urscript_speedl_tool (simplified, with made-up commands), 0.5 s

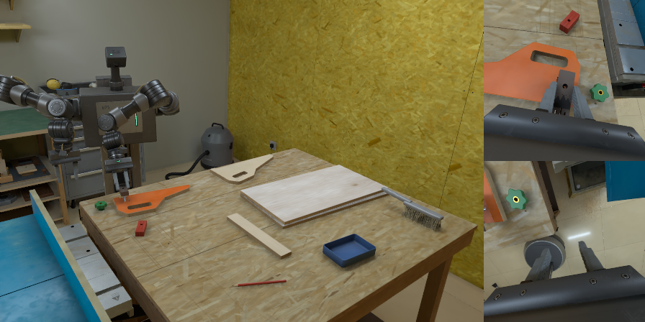R -683 690 1458, 0 100 0, -82 0 -57, 54. L -470 734 1480, 29 77 -58, -90 0 -45, 30. Base. Camera 808, 1 38 93, 100 -4 0

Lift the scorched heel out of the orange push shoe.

right: speedl(in_tool([0.000, 0.000, 0.000, 0.00, 0.00, 0.00]), a=5)
right: rq_move(129)
left: speedl(in_tool([0.049, 0.012, -0.065, -0.74, -0.02, 0.87]), a=5)
left: rq_move(255)
set_base([0.000, 0.000, 0.000])
